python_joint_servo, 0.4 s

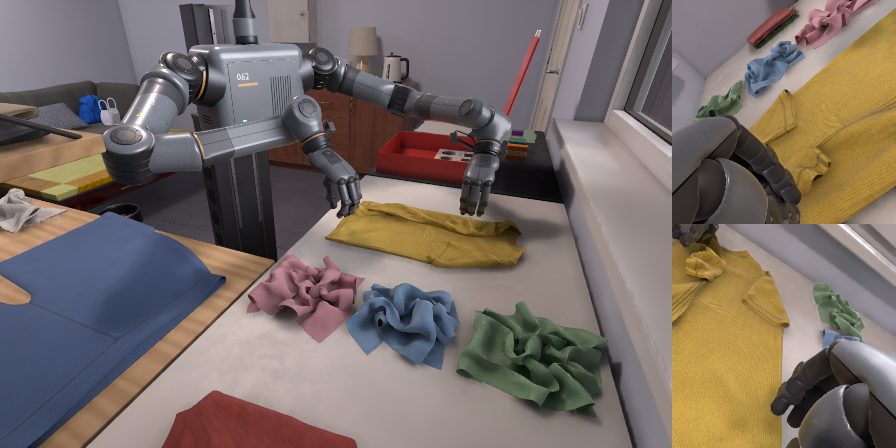R joints 50 53 -65 134 30 -87 81, 483 -45 838, 0 0 -100, 100 9 0, 29, tips 16 24 123, 26 69 125, 6 69 124, -15 70 121. L joints 46 54 -37 81 97 -64 -45, 653 227 805, 3 -9 -100, -42 90 -9, 0, tips 17 -42 122, 24 -56 124, 6 -55 124, -14 -57 121. Torso joints 544. Base. Camera 1045 -570 1199, -66 59 -47, 67 74 0
right.servo_j([0.864, 0.922, -1.140, 2.333, 0.517, -1.517, 1.418])
right.gripper.move(0.029)
right.move_thumb(0.016, 0.024, 0.123)
right.move_index(0.026, 0.069, 0.125)
right.move_middle(0.006, 0.069, 0.124)
right.move_ring(-0.015, 0.070, 0.121)
left.servo_j([0.800, 0.949, -0.652, 1.406, 1.698, -1.120, -0.791])
left.gripper.move(0.000)
left.move_thumb(0.017, -0.042, 0.122)
left.move_index(0.024, -0.056, 0.124)
left.move_middle(0.006, -0.055, 0.124)
left.move_ring(-0.014, -0.057, 0.121)
torso.move(0.544)
base.move(0.000, 0.000, 0.000)

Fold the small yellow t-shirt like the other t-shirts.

right.move_thumb(0.016, 0.023, 0.123)
right.move_index(0.025, 0.069, 0.125)
right.move_ring(-0.014, 0.069, 0.120)
left.servo_j([0.795, 0.945, -0.653, 1.400, 1.696, -1.116, -0.797])
left.gripper.move(0.003)
left.move_thumb(0.017, -0.037, 0.123)
left.move_index(0.024, -0.057, 0.124)
left.move_middle(0.006, -0.057, 0.125)
left.move_ring(-0.014, -0.058, 0.121)
